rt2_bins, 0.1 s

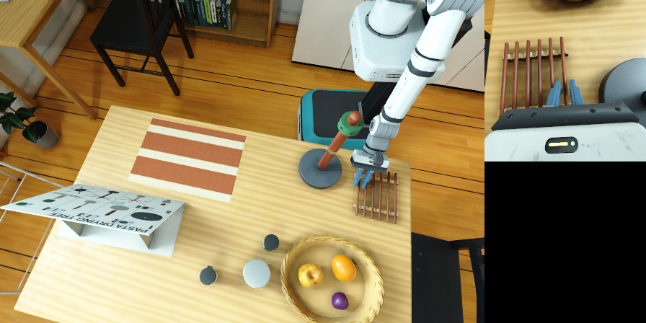R 166 621 777, 10 59 -80, 99 -16 0, 17. Base. Camera 552 942 1719, 4 -38 -93, -100 -6 -2

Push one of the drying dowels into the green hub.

0 128 129 127 128 128 128 215 128 128 128
